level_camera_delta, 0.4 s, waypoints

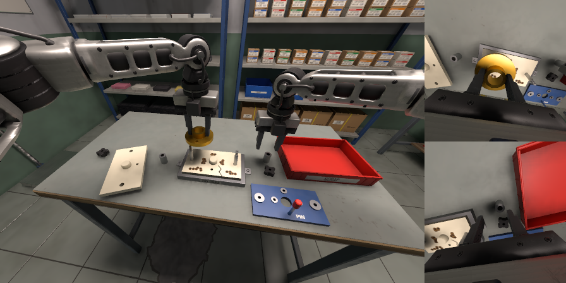R 188 322 358, 0 100 0, 99 0 -14, 50. L -41 258 358, 0 100 0, 99 0 -15, 44. Base. Head 1 40. Camera 400, 0 64 76, 100 0 0

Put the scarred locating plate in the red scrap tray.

R399461484500502500500 L406529562500500500490 B500500500
